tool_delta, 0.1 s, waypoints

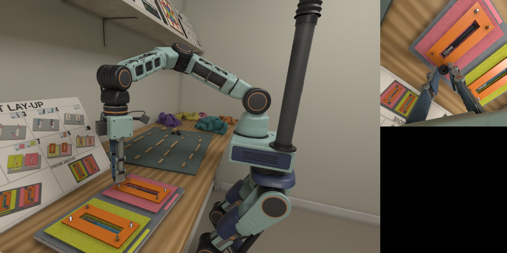R -200 289 521, 0 100 -1, 64 -1 -77, 23. Base. Camera 359, 2 24 97, 100 -6 0

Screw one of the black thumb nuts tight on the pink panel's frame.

R500500501500499500495 B500500500
